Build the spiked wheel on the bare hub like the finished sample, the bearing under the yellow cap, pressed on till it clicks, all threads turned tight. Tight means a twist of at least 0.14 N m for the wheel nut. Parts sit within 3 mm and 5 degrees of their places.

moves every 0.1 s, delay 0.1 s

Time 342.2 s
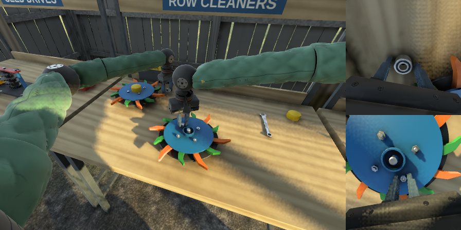C540 R505618377500600500403500474019e618531328 L486630465500600500434500425053e394566378

R500499498500444500500
R500498499500444500500e499512503
R501499499500444500500
R501498499500444500500
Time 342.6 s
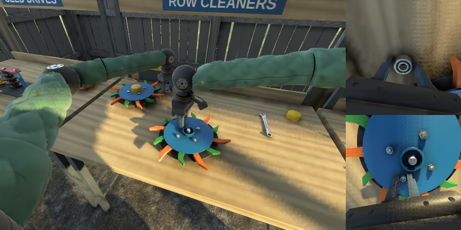C540 R505618376500600500463500407019e618535328 L486631465500600500434500425053e394566378

R500499499500445500500
R500498499500444500500e497510503
R501499498500444500500
R501499498500444500500
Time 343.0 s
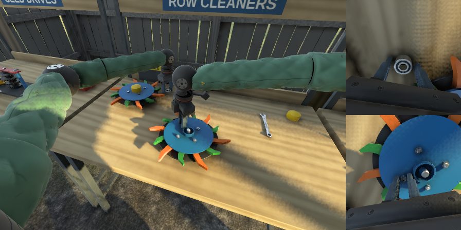C540 R505618376500600500544500410019e619538329 L486631465500600500434500425053e394566378

R501499499500444500500e497510503
R500498499500444500500
R500498499500445500500
R501499499500445500500
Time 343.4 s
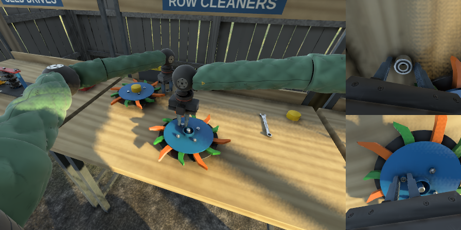C540 R505618376500600500596500473019e620540329 L486631465500600500434500425053e394566378

R501498499500448500500e499510502
R501499498500468500500
R500499498500488500500
hold
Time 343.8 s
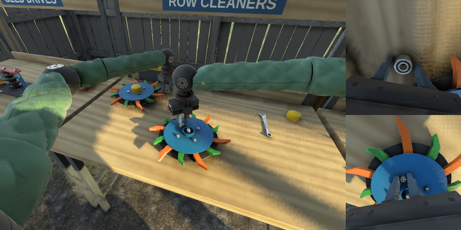C540 R505618376500600500592500540019e620543329 L486631465500600500434500425053e394566378

R500498499
R501498499500500500481
hold
hold
hold
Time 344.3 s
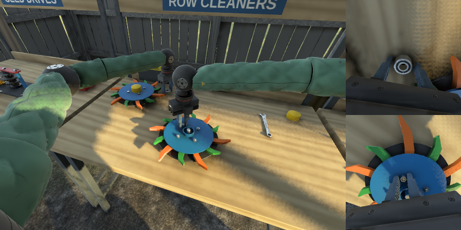C540 R505618376500600500591500542018e620543329 L486631465500600500434500425053e394566378

R500499499501504500500
R500499499501523500500
R500499499500543500500e497501502
R500499499500552500500
